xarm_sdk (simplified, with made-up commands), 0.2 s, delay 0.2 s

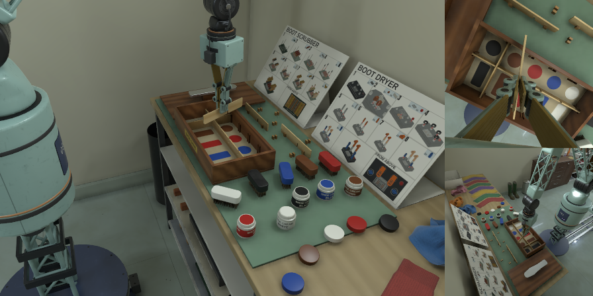R 667 11 934, 1 0 -100, 37 -93 0, 3. Base. Camera 229 -1028 1525, 32 76 -56, 92 -39 0
arm.set_servo_cartesian([666.6, 10.5, 934.3, 179.7, -0.7, 21.6])
arm.set_gripper_position(13)
base.move(0.0, 0.0, 0.0)

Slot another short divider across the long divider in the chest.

arm.set_servo_cartesian([634.6, 3.1, 934.4, 180.1, -0.3, 13.7])
arm.set_gripper_position(0)
base.move(-0.1, 0.0, 0.0)
